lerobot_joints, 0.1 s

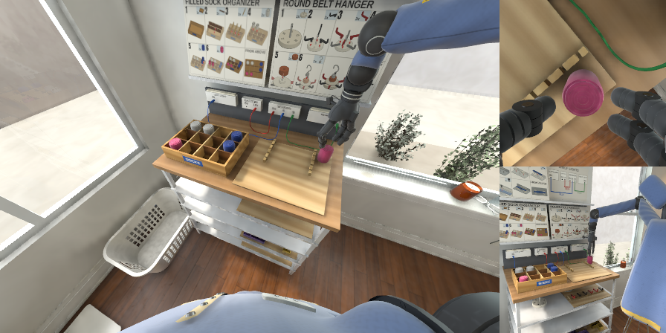R joints 133 48 -132 116 -71 20 -141, 679 -337 116, 0 0 -100, 38 -92 0, 56, tips 0 -40 177, 15 38 178, -15 38 178. Torso joints 572. Camera 135 -6 547, 68 0 -73, 0 -100 0
{"j1.pos": 132.7, "j2.pos": 47.8, "j3.pos": -131.8, "j4.pos": 116.5, "j5.pos": -70.7, "j6.pos": 20.4, "j7.pos": -140.6, "grip.pos": 37, "thumb_x.pos": 0.0, "thumb_y.pos": -39.8, "thumb_z.pos": 176.6, "index_x.pos": 15.2, "index_y.pos": 38.4, "index_z.pos": 178.1, "middle_x.pos": -15.2, "middle_y.pos": 38.2, "middle_z.pos": 177.7, "t1.pos": 571.6}

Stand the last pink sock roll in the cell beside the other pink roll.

{"j1.pos": 132.4, "j2.pos": 47.8, "j3.pos": -131.7, "j4.pos": 116.5, "j5.pos": -70.5, "j6.pos": 20.1, "j7.pos": -140.5, "grip.pos": 36, "thumb_x.pos": 0.0, "thumb_y.pos": -40.1, "thumb_z.pos": 176.6, "index_x.pos": 15.2, "index_y.pos": 38.6, "index_z.pos": 178.1, "middle_x.pos": -15.2, "middle_y.pos": 38.3, "middle_z.pos": 177.7, "t1.pos": 571.6}
